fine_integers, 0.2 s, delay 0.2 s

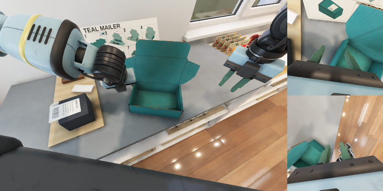R 508 -252 184, 8 0 -100, -55 -83 -5, 30. L 512 146 117, 49 9 -87, 33 -94 9, 65. Base. Head 9 52. Camera 206 11 453, 61 9 -78, 15 -99 0
50844,-25162,18382,-29813,9053,-1220,3021,51216,14648,11688,29847,5440,8105,6529,0,0,0,1510,9010

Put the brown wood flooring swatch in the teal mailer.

50842,-25164,18380,-29816,9055,-1221,3020,50041,20411,12977,27691,13571,6046,8028,2,-18,0,1512,9008
